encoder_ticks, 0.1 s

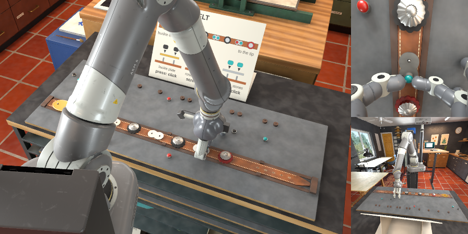R joints 29 36 -13 123 16 25 -48, 396 -286 29, 1 0 -100, 95 -32 2, 9, tips 0 -19 157, 30 96 176, 0 14 160, -30 96 176. Torso joints 829. Base. Camera -344 -231 958, 69 5 -73, 7 -100 1
2377,2461,1898,3448,2227,2338,1503,9,0,-19,157,30,96,176,0,14,160,-30,96,176,829,0,0,2048

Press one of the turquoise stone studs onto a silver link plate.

2362,2456,1885,3445,2213,2358,1510,18,0,-24,157,30,96,176,0,19,160,-30,96,176,830,0,0,2048
